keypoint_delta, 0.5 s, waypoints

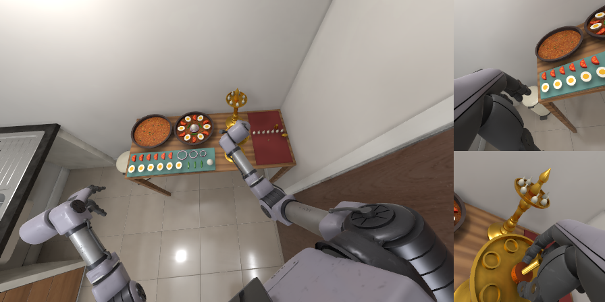R 61 734 450, -1 100 2, 26 -1 97, 12, tips 12 28 124, 22 65 125, 5 45 63, -12 43 55, -28 40 51. L -538 681 82, 6 100 -4, 47 -7 -88, 96, tips 15 12 123, 26 -105 124, 5 -106 125, -16 -106 122, -40 -102 103. Base. Camera 1824, 0 91 43, 100 0 0

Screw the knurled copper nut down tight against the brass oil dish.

R493500500497501524520501470t506527490i498477490r500500500l500499501 L500500501500500499500500499t500500500 B500500500
